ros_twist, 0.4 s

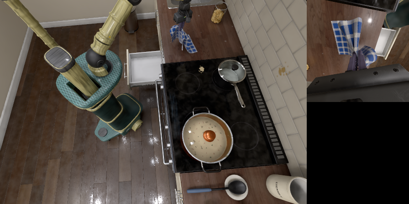R 623 -217 1083, -1 0 -100, -92 39 1, 4. Camera -133 -643 1864, 26 26 -93, 65 -76 -3

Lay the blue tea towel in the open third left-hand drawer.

twist: {linear: {x: -0.168, y: 0.154, z: 0.073}, angular: {x: 0.00, y: -0.01, z: 0.48}}
gripper: {position: 0.000}
